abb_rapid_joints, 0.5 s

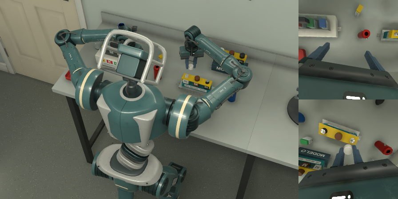R joints 93 31 -79 98 -86 101 -143, 456 -108 994, 0 1 -100, -51 86 1, 26. L joints 98 51 -76 130 -89 96 67, 383 158 1031, 30 -6 -95, -21 -98 0, 110. Torso joints 350. Base. Camera -885 -514 2424, 57 28 -77, 38 -92 -5
T_ROB_R: MoveAbsJ [92.6,31.4,-79.4,98.3,-85.9,100.9,-142.9], vmax, fine, tool0;
T_ROB_R: g_MoveTo 25.7;
T_ROB_L: MoveAbsJ [98.0,50.8,-75.6,129.8,-89.4,95.6,66.8], vmax, fine, tool0;
T_ROB_L: g_MoveTo 110.0;
Set_torso [349.9];
Set_base [0.0,0.0,0.0];

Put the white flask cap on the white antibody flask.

T_ROB_R: MoveAbsJ [92.4,29.7,-80.5,100.1,-85.6,99.9,-156.7], vmax, fine, tool0;
T_ROB_R: g_MoveTo 20.8;
T_ROB_L: MoveAbsJ [98.2,50.8,-75.5,129.7,-89.2,95.8,66.7], vmax, fine, tool0;
Set_torso [347.7];
Set_base [0.1,0.0,0.0];
